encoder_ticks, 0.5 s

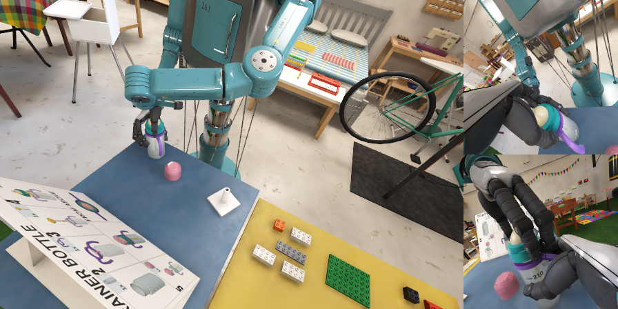R joints 7 6 -41 76 -8 -7 86, 428 65 69, 19 86 -48, 98 -20 4, 51, tips 16 11 125, 22 76 125, 5 77 125. L joints 61 20 -77 67 99 -78 -89, 421 67 137, 0 2 -100, 61 79 1, 64, tips 15 -7 124, 21 -86 125, 4 -86 126. Torso joints 440. Base. Camera 742 554 613, -62 -35 -71, -64 75 19
2130,2113,1577,2910,1956,1972,3031,51,16,11,125,22,76,125,5,77,125,2744,2271,1177,2806,3173,1162,1038,64,15,-7,124,21,-86,125,4,-86,126,440,0,0,2048

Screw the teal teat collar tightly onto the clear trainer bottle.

2127,2110,1582,2901,1949,1978,3025,35,13,48,116,20,53,120,5,62,121,2606,2439,1243,3156,2776,1459,1864,63,15,-8,124,21,-85,125,4,-86,126,440,0,0,2048
